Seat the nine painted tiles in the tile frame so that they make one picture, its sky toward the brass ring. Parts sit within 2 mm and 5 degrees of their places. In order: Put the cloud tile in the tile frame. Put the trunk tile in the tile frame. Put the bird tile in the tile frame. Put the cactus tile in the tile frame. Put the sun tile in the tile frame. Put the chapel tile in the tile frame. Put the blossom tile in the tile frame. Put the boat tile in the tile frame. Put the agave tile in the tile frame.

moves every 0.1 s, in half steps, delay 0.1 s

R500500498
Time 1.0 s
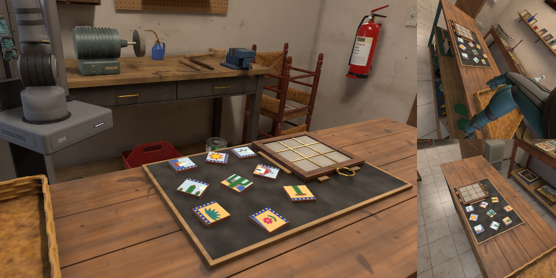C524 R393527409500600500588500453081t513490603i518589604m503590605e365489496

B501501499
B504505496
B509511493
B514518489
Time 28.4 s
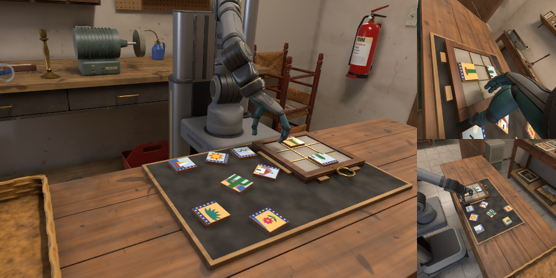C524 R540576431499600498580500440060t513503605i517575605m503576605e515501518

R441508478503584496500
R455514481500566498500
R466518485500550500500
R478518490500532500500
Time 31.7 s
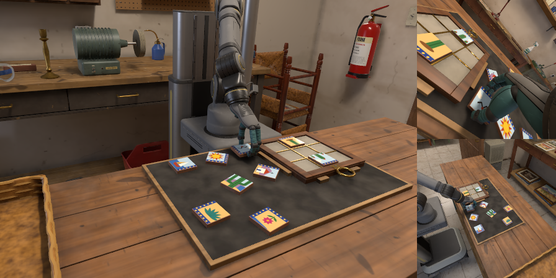C524 R530582427500600501538501408048t513509605i517569605m503569605e518502520

R577458460505494493500
R602474448508492491500
R615486441508490491500
R615500443508490491500
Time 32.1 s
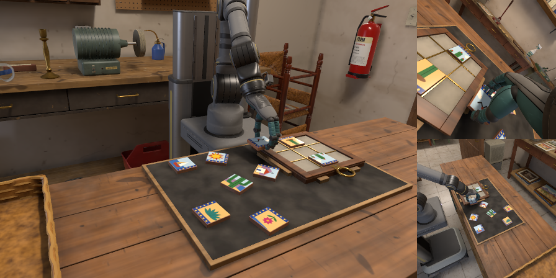C524 R543575420503600504541503409048t513509605i517569605m503569605e520501512

R603506451508490491500
R581512461505492493500
R561512469505496495500
R541512479503498496500
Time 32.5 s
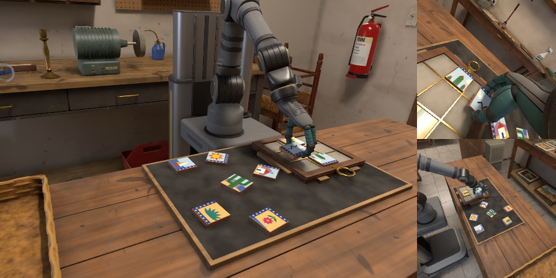C524 R560576412507599509546505412048t513509605i517569605m503569605e523501499

R525510486
R512508492500498498500
R507504495
R502500498
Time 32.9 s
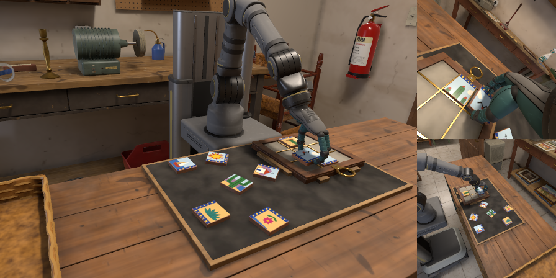C524 R565578410508599511547506412048t513509605i517569605m503569605e524502496

hold
hold
hold
R498506498
R498512498
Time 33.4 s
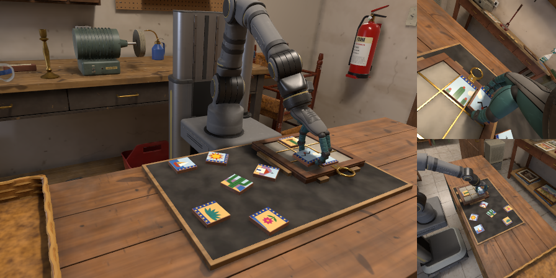C524 R565578410508599511548505412048t513509605i517569605m503569605e524502496

R498516498502500500500
R498514498
R501510496
R501504494
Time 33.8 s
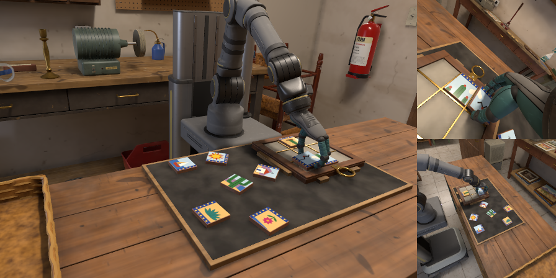C524 R565581410508599511548506412048t513509605i517569605m503569605e524502494

R501502496494500497500
R496502497491500494500
R494502499
R492502498494502497500
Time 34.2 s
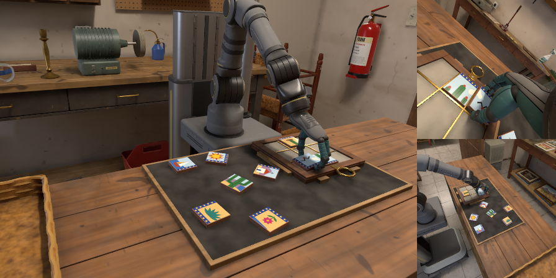C524 R565581409510599508548502412048t513509605i517568605m503569605e524502495

hold
hold
hold
R496500497502500498500t500509499i500495500m500498500
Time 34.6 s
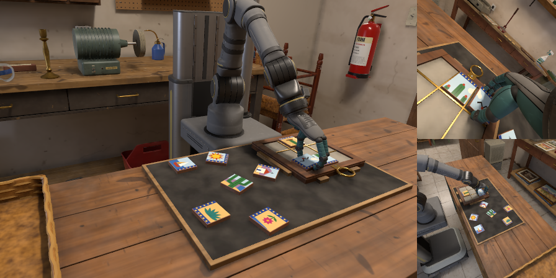C524 R564581409511599506547501412048t513509605i518568605m503569605e524502496

R496500497503500496500t500503500i500498500m500499500
Rt500499500i500501500m500501500
R498500500t500499500i500501500m500501500
R498498500t500498500i500502500m500502500
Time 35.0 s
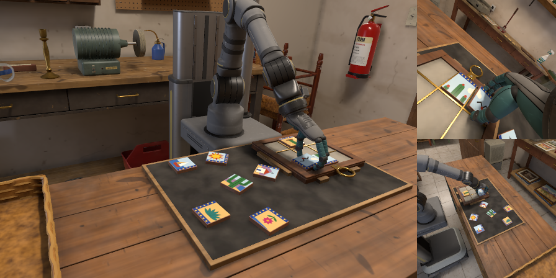C524 R564581409512599507547501412050t514507605i518570605m503570605e523502495

R500494500t500498500i500502500m500503500
R500486498500500502500t500495500i500506500m500505500
R498478498497500504500t499497500
R487474493497496504500
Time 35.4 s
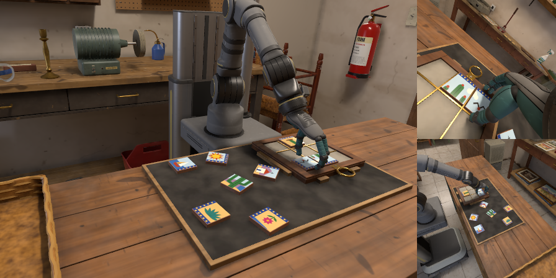C524 R564579409511599507547501412059t513503605i518575605m503575605e523502496

R472476486497494504500
R448484474497488504500
R424492463497484506500
R401498452497478507500
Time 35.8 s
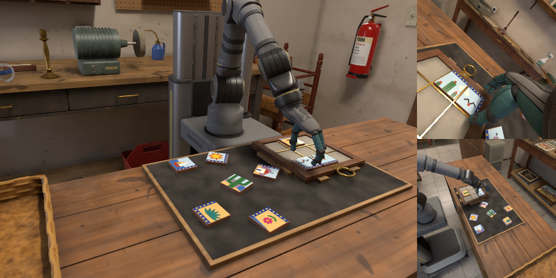C524 R557576406509599506552500415060t513503605i518576605m503575605e522502495

R386500446495474507500
R377500442495472507500
R375500441493474507500
R386504446493476507500
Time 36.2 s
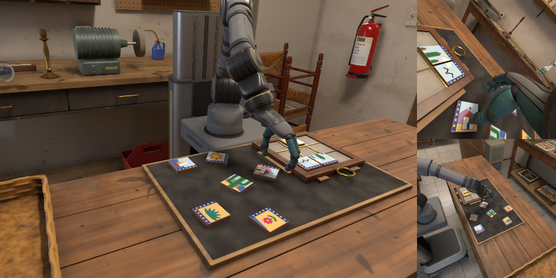C524 R537576396504600504565500424060t513503605i518576605m503575605e519504486

R401510452495478505500
R424516463495482505500
R440520472497488504500
R461518482498492502500
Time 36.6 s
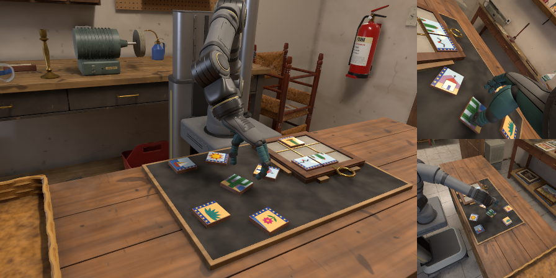C524 R522578389501600501573500432060t513503605i518576605m503575605e515508477

R476516489498496502500
R489510494
R494506497
hold
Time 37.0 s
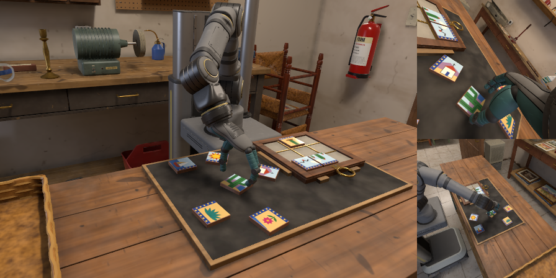C524 R518581388500600500574500433060t513503605i518576605m503575605e514510475

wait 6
R502508498500498500500
R500518498
R500526498
R498528500
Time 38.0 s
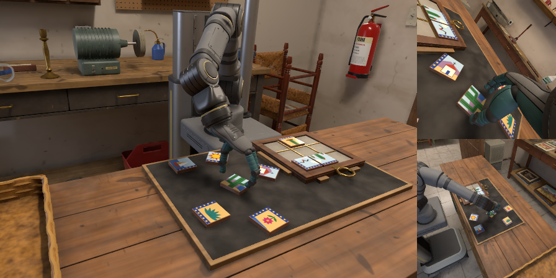C524 R518582387500600500575500434060t513503605i518576605m503575605e513510474

R500522500
R500514500
hold
R500502498
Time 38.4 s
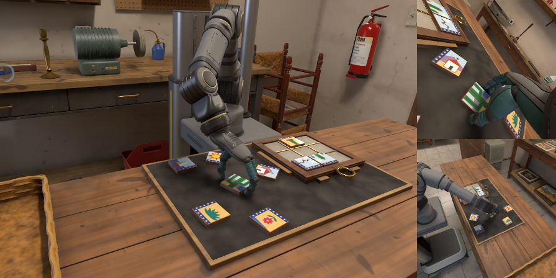C524 R518586388500600500575500434060t513503605i518576605m503575605e513511474

hold
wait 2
R502500500t500502500i500497500m500497500
R502502502t500504500i500494500m500495500
Rt500504500m500495500
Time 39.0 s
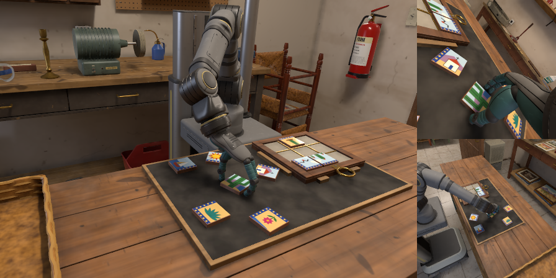C524 R518586387500600500575500434058t513504605i518575605m503574605e513511473

Rt500504500i500494500m500495500
Rt500504500
Rt500504500
Rt500503500m500499500
R500498500t500507500i499495500m500498500
R500486498t501511500i499493500m500497500
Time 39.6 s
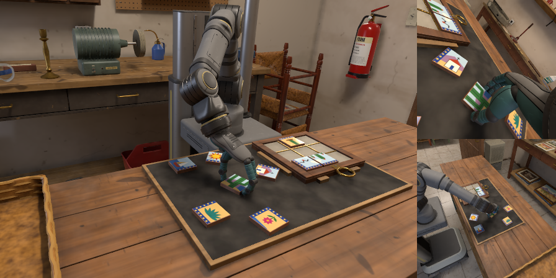C524 R518586388500600500575500434050t513507605i518569605m503570605e513511474

R500472498500502500500
R507458505500510500500t501511499i500492499m500496499
R519450518500522500500
R538452534498542502500
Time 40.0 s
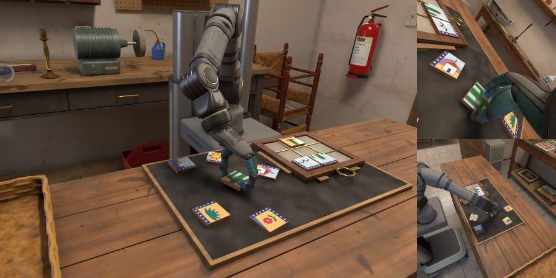C524 R519582388500600500573500431048t513508605i518568605m503569605e514509477

R554456547497560504500t500511499
R563472553497570504500
R563486553497570504500
R562496551495568503500
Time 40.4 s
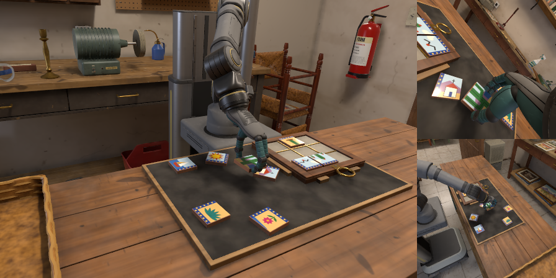C524 R528575396498600499546500411048t513508605i518568605m503569605e520502494

R562498549495566503500
R560498548497564504500
R558498546497564504500
R564498551499572504500
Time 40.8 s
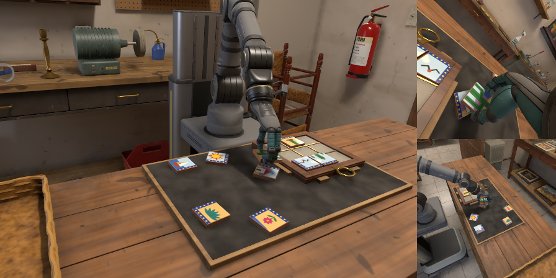C524 R538575405495600499509499400048t513508605i518568605m503569605e521501504

R573498557497584506500
R581496565497596507500
R586496570496602509500
R584498569498600508500
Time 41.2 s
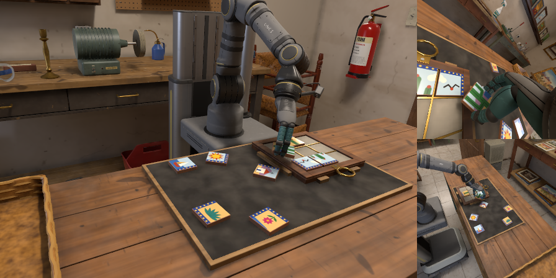C524 R551575415492600501461498408048t512508605i518568605m503569605e525501501

R579504564500590508500
R565508553503576507500
R549514542503558505500e537526436
R535514529504542503500
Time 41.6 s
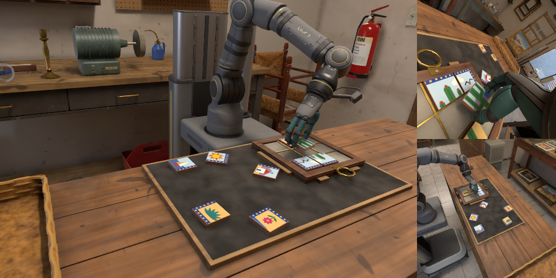C524 R564576426489599505422494438048t512508605i518568605m503569605e533504489

R521514518504528501500
R512508511502516500500
R505506505502508500500
hold
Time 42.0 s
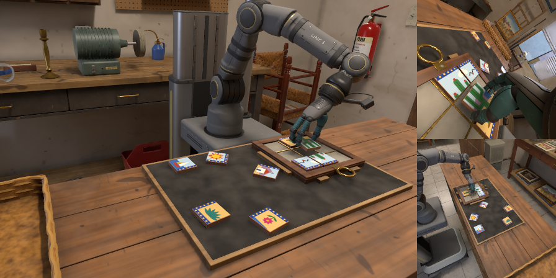C524 R567578429489599508413494452048t512508605i518568605m503569605e535507485

hold
hold
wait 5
R496508499496500497500
R496516499493500495500
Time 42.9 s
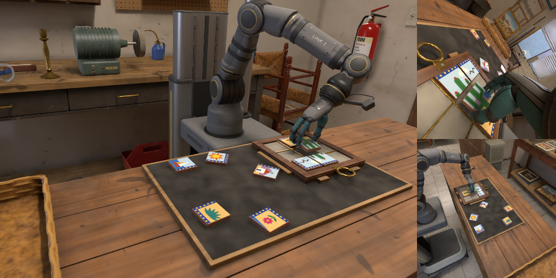C524 R568578429489599508412495452048t512508605i518568605m503569605e535507485

R496520497
R498518498
R502512498
R506506501
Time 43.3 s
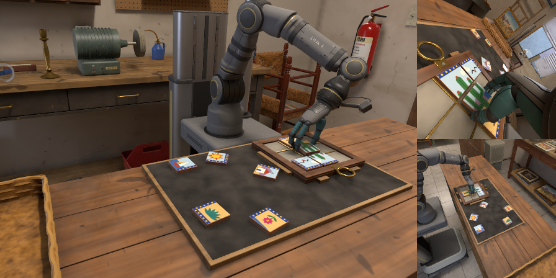C524 R567581429492600505412495453048t512508605i518568605m503569605e535507485

R504502501499500494500
R500502498498500487500
R497502495498500487500
R499502494
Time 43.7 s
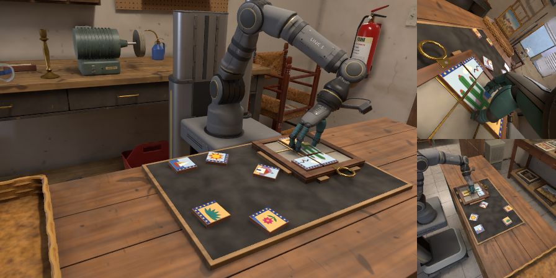C524 R568582429496600505412498453048t512508605i518568605m503569605e534506486

hold
hold
hold
R501500496502500500500t501506500i500496500m500498500
R501500496504500501500t501500500i501500500m501500500
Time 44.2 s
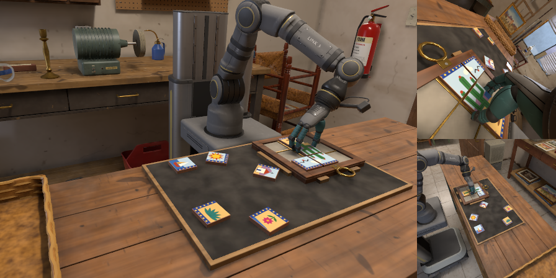C524 R568582429497600505412500453048t512508605i517568605m503569605e534506486

Rt500499500i500501500m500501500
Rt500499500i500502500m500502500
R498498498t500498500i500502500m500502500
R498494500t500497500i500503500m500503500
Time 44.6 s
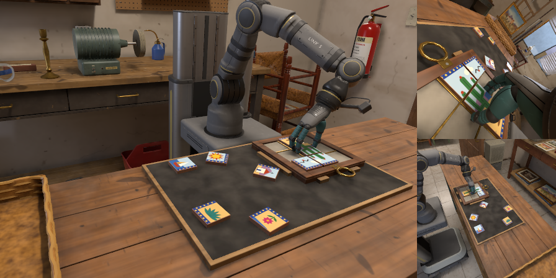C524 R568582428497600506412500453052t512506605i518571605m503571605e534506486

R498486500498500500500t501496500i500505500m500505500
R496476499496498499500
R482470497496492499500i500503500
R463468493498484500500
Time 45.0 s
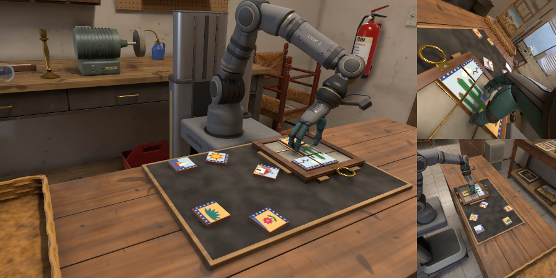C524 R567579428497600504413500451060t512503605i518575605m503575605e533505488

R429478486498470498500
R399488483498458498500
R368496477498444498500
R348498475496436497500
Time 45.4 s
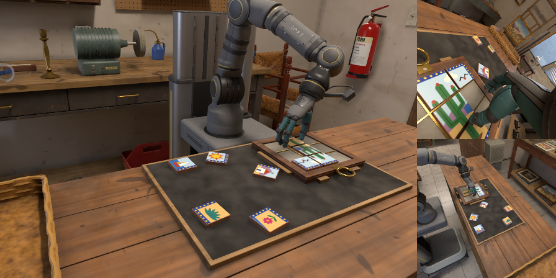C524 R553576425498600503425501433061t512502605i518576605m503576605e526501501

R336498473496430497500
R336498473496430497500
R350502473496434497500
R370508475496442497500
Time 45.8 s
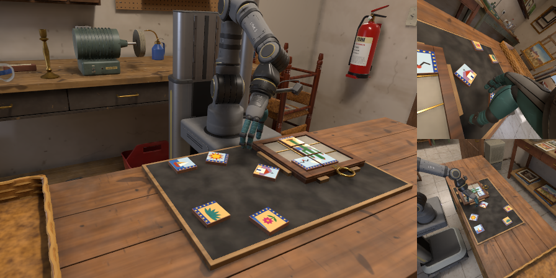C524 R525576421500600501458501409061t512502605i518576605m503576605e520501517

R398514480498454500500
R421518485498466502500
R447518490498478502500
R465516493500486502500
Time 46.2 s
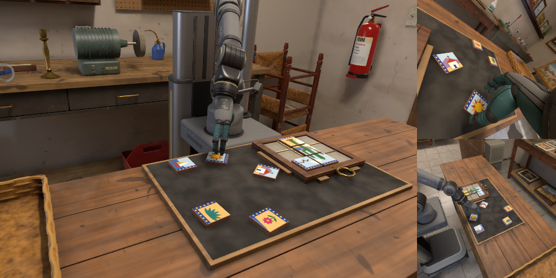C524 R510579418500600500479500402061t512502605i518576605m503576605e516501516

R480512496500492500500
hold
hold
hold
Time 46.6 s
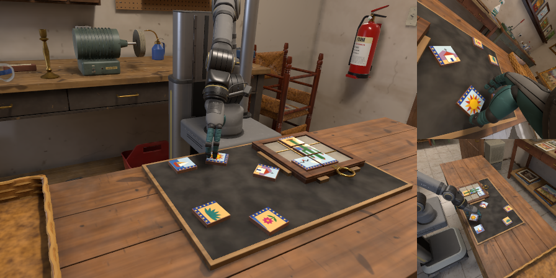C524 R508581418500600500483500401061t512502605i518576605m503576605e515501515

hold
R500510498
R500520498
R500528498
R500528500
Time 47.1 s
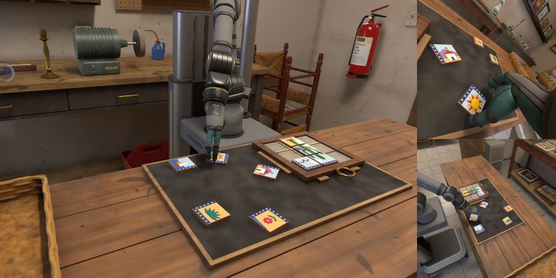C524 R508583418500600500483500401061t512502605i518576605m503576605e515501514

R500522500
R500514500502500502500
R498508498
hold
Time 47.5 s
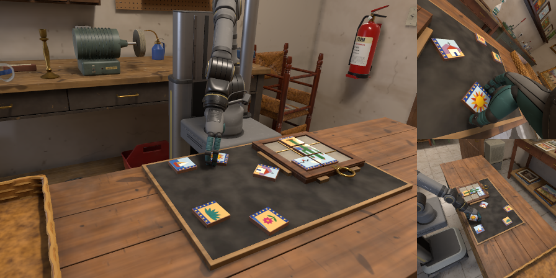C524 R508586418499600500483500401061t512502605i518576605m503576605e516501512

R500500498
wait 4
Rt500504500i500495500m500495500
R502500498
Rt500504500i500495500m500495500
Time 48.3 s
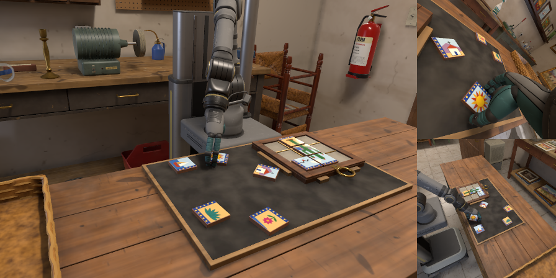C524 R508586418499600500483500401057t512504605i518573605m503573605e516501512

Rt500504500i500495500m500495500
Rt500504500
Rt500501500
Rt500504500m500499500
Rt500508500i500496500
R498488500t501512500i500494500m500498500
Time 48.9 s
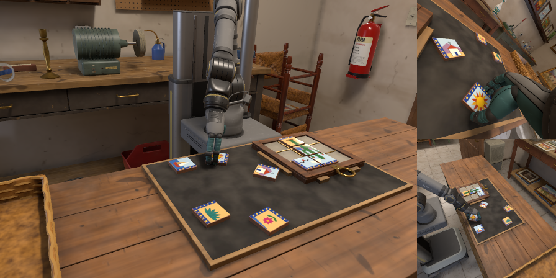C524 R508586418499600500483500401049t513507605i518569605m503569605e516501512

R500474498500498500500t501511499
R515458499500494500500t501511499i500492499m500495499
R538452501500490500500
R573450502502482502500t500510499
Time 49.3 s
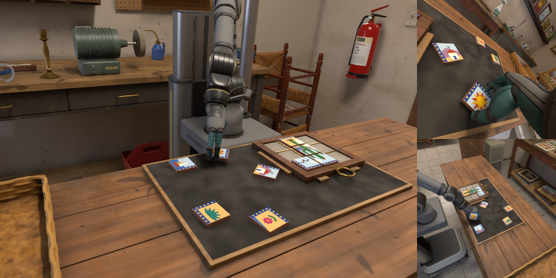C524 R510581418499600500486500401048t513508605i518568605m503569605e515501515

R605458504503476505500t500511499
R638472504503466507500
R660486506503462507500
R672496507503458507500
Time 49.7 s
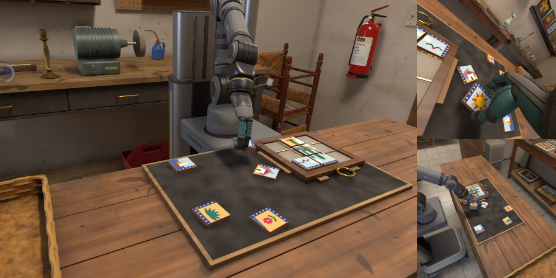C524 R531575419495600501503501400048t512508605i518568605m503568605e516501517

R676500507503458507500
R678502508503456507500
R676502507503456507500
R662504507501460506500
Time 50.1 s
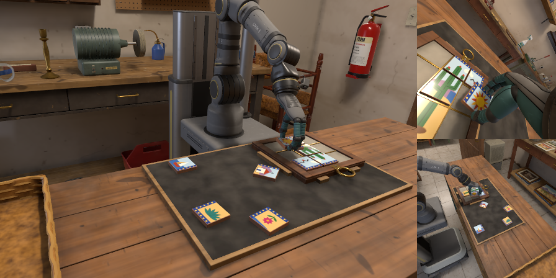C524 R561575420490600501527504404048t512508605i518568605m503568605e520501509

R639508506501466504500
R609512505502474502500
R581514503500480502500
R555514500500486502500
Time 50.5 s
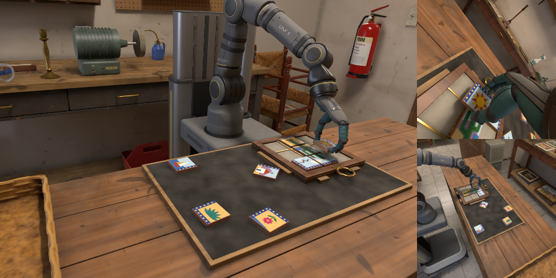C524 R581577421487599500543505410048t512508605i518568605m503568605e526501500

R535510501500490500500
R518506499
hold
hold
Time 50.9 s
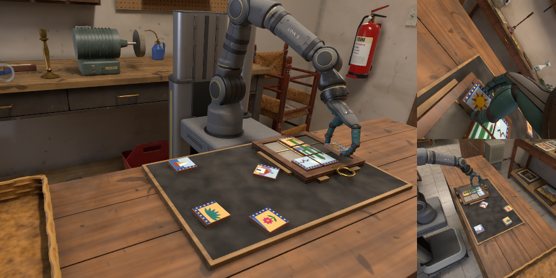C524 R586578421487599499547506412048t512508605i518568605m503568605e528502498

hold
R498508498
R499514496500500498500
R501518496
R500516498
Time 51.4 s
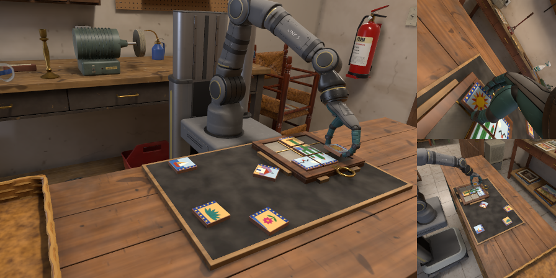C524 R586579421487599499547505412048t512508605i518568605m503568605e529502497

R501510496
R503506494498500500500
R503504494494500497500
R502504498491500494500
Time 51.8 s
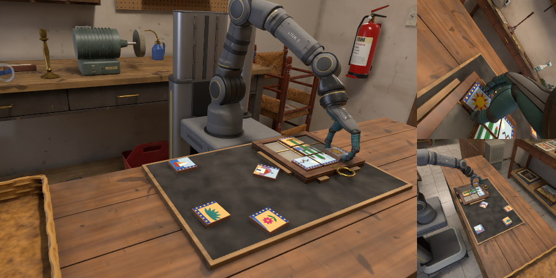C524 R586581421488599498547504412048t512508604i518567605m503568605e529502497

R502504502
R503502505
Rt502512499i499494500m500497500
hold
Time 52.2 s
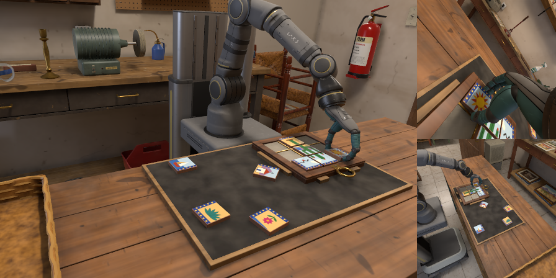C524 R587581421491599495547500412048t512507604i518567605m503568605e529502498

hold
hold
R502502500500500502500t501506500i500497500m500498500
Rt500499500i500499500m500499500
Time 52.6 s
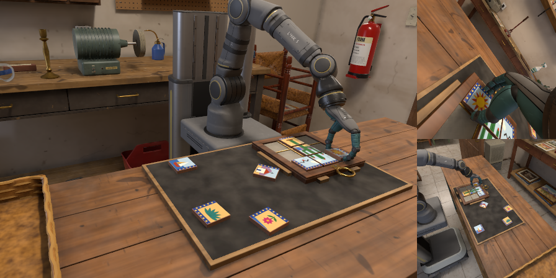C524 R587581421490599495547500412048t512508604i517568605m503568605e529502498

R502502500497500504500i500501500m500501500
R500500498500500502500t500499500i500502500m500502500
Rt500499500i500503500m500503500
R500496498t500498500i500504500m500503500
